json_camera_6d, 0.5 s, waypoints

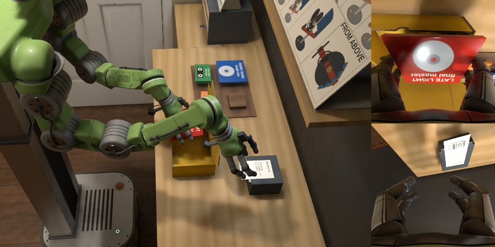R 196 121 1230, 56 61 56, 18 -75 63, 70, tips 18 -43 147, 18 42 147, -18 42 147, -18 -42 147. L -2 0 1496, 42 55 72, -7 -77 63, 126, tips 18 77 144, 18 -79 143, -18 -77 144, -18 77 144. Base. Camera 1249, 1 -64 -77
{"right": {"position": [0.196, 0.121, 1.230], "rotation": [-0.809, 0.254, 0.529, 0.179, -0.752, 0.634], "gripper": 0.070, "thumb": [0.018, -0.043, 0.147], "index": [0.018, 0.042, 0.147], "middle": [-0.018, 0.042, 0.147], "ring": [-0.018, -0.042, 0.147]}, "left": {"position": [-0.002, 0.000, 1.496], "rotation": [-0.905, 0.316, 0.284, -0.070, -0.770, 0.634], "gripper": 0.126, "thumb": [0.018, 0.077, 0.144], "index": [0.018, -0.079, 0.143], "middle": [-0.018, -0.077, 0.144], "ring": [-0.018, 0.077, 0.144]}, "base": [0.000, 0.000, 0.000]}

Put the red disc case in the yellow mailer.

{"right": {"position": [0.195, 0.121, 1.229], "rotation": [-0.810, 0.255, 0.529, 0.178, -0.752, 0.635], "gripper": 0.070, "thumb": [0.018, -0.043, 0.147], "index": [0.018, 0.043, 0.147], "middle": [-0.018, 0.043, 0.147], "ring": [-0.018, -0.043, 0.147]}, "left": {"position": [0.018, 0.035, 1.468], "rotation": [-0.860, 0.367, 0.354, -0.064, -0.767, 0.639], "gripper": 0.125, "thumb": [0.018, 0.067, 0.148], "index": [0.018, -0.064, 0.149], "middle": [-0.018, -0.063, 0.149], "ring": [-0.018, 0.061, 0.150]}, "base": [0.000, 0.000, 0.000]}
